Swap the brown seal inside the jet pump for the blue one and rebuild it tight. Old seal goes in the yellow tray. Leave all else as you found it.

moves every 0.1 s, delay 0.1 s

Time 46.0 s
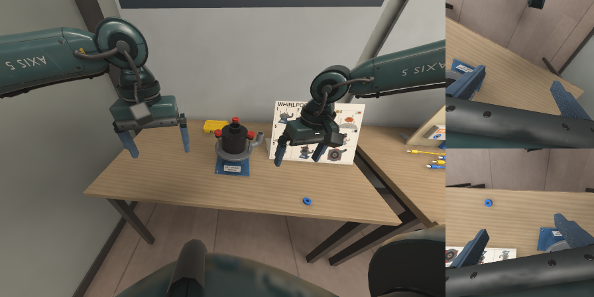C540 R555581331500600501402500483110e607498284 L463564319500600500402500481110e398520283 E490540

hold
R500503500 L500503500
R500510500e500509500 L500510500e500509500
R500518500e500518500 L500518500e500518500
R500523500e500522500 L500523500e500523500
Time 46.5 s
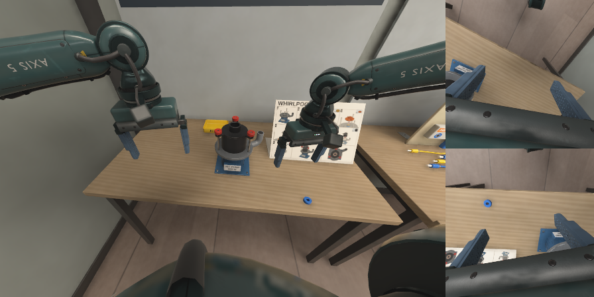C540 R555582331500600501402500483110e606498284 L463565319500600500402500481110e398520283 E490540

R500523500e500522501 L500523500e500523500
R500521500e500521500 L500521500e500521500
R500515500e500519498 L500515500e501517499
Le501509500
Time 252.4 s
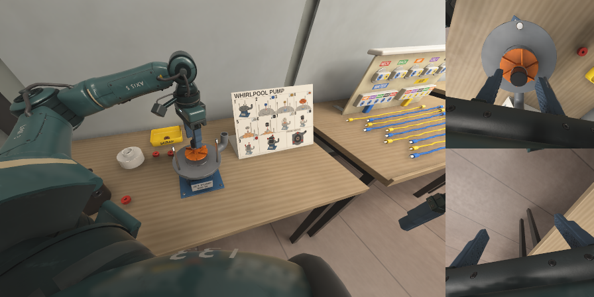C541 R605581277500600501412500547110e617498208 L475577347500600500440500580063e406541323 E529541

L453500515500472500500
L442508518500470500500
L437513520500469500500
L437516520500469501500
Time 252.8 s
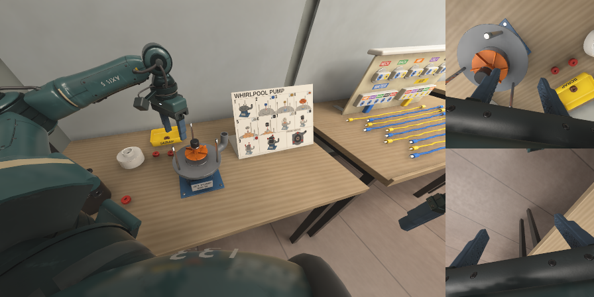C541 R605581277500600500412500547110e617498208 L454578354500600500412500548064e393542311 E529541

L436518520500469501500
L437520520500470500500
L439522519501470500500
L439524519501470501500
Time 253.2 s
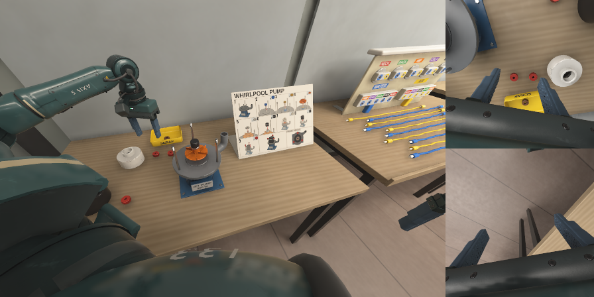C541 R605581277500600501412500547110e617498208 L426586362501600500400501503064e385543299 E529541

L441527519500470501500
L444531518500470501500
L454533515501470501500
L468533510501469501500
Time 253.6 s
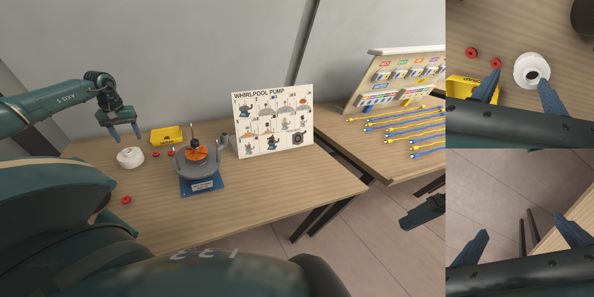C541 R605581277500600501412500547110e617498208 L401599369500600499409500458064e384543297 E529541

L483525506501476500500
L495511503501489500500
hold
L502500500
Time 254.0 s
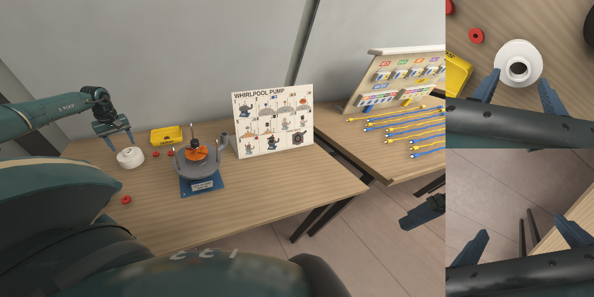C541 R605581277500600501412500547110e617498208 L394607372500600500425500434064e385543298 E529541

hold
L501505500
L501514501
L502520501
